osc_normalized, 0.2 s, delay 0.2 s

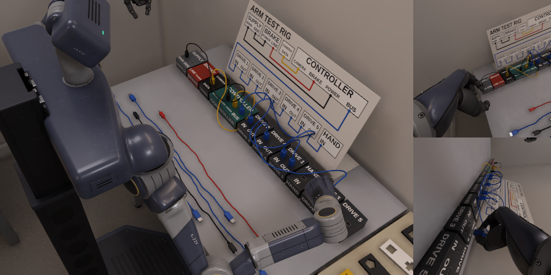R 553 -368 92, 74 4 -67, 1 100 7, 2, tips 15 35 124, 16 59 125, 7 45 63, -10 43 56, -22 42 51. L 379 441 313, 0 -35 -94, -100 -1 0, 15, tips 15 -26 124, 15 -68 126, 7 -44 74, -10 -40 66, -21 -39 59. Base. Camera -115 -774 1117, 35 57 -74, 85 -53 0

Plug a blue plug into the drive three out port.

[-0.001, 0.002, -0.003, 0.000, -0.001, 0.004, 1.00, 0.000, 0.000, 0.000, 0.000, 0.000, 0.000, 0.000, 0.000, 0.000, 0.000, 0.000, 0.000, 0.000, 0.000, 0.000, 0.000, 0.000, 0.000, 0.000, 0.000, 0.000, 0.70, 0.000, 0.000, 0.000, 0.000, 0.000, 0.000, 0.000, 0.000, 0.000, 0.000, 0.000, 0.000, 0.000, 0.000, 0.000, 0.000, 0.000, 0.000]
